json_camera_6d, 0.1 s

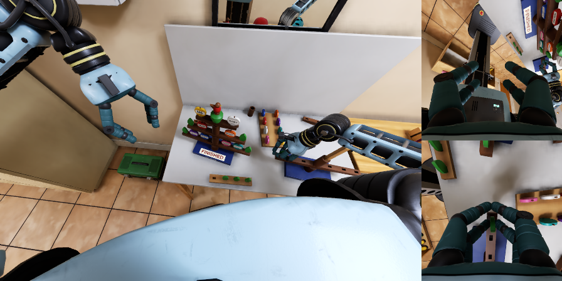R 291 50 599, -26 40 88, 19 -87 45, 0, tips 19 -7 130, 19 6 130, -19 11 131, -19 -9 131. L -165 -31 331, 29 72 63, 73 -59 34, 43, tips 19 29 131, 19 -30 131, -19 -30 131, -19 29 131. Base. Head -14 60. Camera 662, 0 -50 -87
{"right": {"position": [0.291, 0.050, 0.599], "rotation": [-0.947, -0.287, -0.146, 0.194, -0.871, 0.451], "gripper": 0.000, "thumb": [0.019, -0.007, 0.130], "index": [0.019, 0.006, 0.130], "middle": [-0.019, 0.011, 0.131], "ring": [-0.019, -0.009, 0.131]}, "left": {"position": [-0.165, -0.031, 0.331], "rotation": [-0.616, -0.365, 0.698, 0.733, -0.589, 0.339], "gripper": 0.043, "thumb": [0.019, 0.029, 0.131], "index": [0.019, -0.030, 0.131], "middle": [-0.019, -0.030, 0.131], "ring": [-0.019, 0.029, 0.131]}, "base": [0.000, 0.000, 0.000], "head": [-0.243, 1.049]}

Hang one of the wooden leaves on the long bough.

{"right": {"position": [0.290, 0.052, 0.601], "rotation": [-0.947, -0.287, -0.146, 0.194, -0.871, 0.451], "gripper": 0.000, "thumb": [0.019, -0.006, 0.130], "index": [0.019, 0.004, 0.129], "middle": [-0.019, 0.006, 0.129], "ring": [-0.019, -0.003, 0.129]}, "left": {"position": [-0.165, -0.031, 0.331], "rotation": [-0.616, -0.365, 0.699, 0.733, -0.589, 0.339], "gripper": 0.043, "thumb": [0.019, 0.029, 0.131], "index": [0.019, -0.030, 0.131], "middle": [-0.019, -0.029, 0.131], "ring": [-0.019, 0.029, 0.131]}, "base": [0.000, 0.000, 0.000], "head": [-0.243, 1.048]}
